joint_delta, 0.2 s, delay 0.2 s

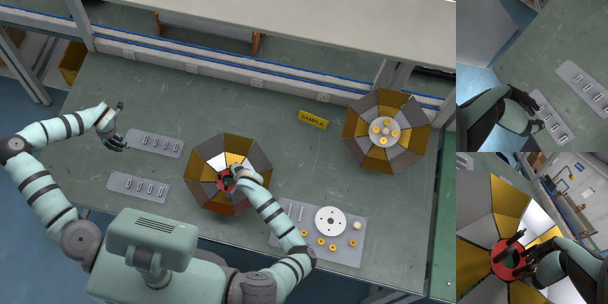R joints 33 29 -42 100 52 -78 40, 470 -76 84, 0 -3 -100, 82 58 -2, 18, tips 13 24 105, 18 54 105, 3 55 105. L joints 96 80 -111 104 -97 78 -70, 429 321 217, -1 -60 -80, 15 -80 59, 16, tips 13 -25 105, 20 -54 105, 6 -54 106. Torso joints 337. Base. Camera -142 -235 1718, 39 12 -91, 27 -96 -1

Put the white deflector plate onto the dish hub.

R527513518547554426543501t499499500i500499500m500499500 L500500500500500500500501t500500500i500501500m500500500 B500500500
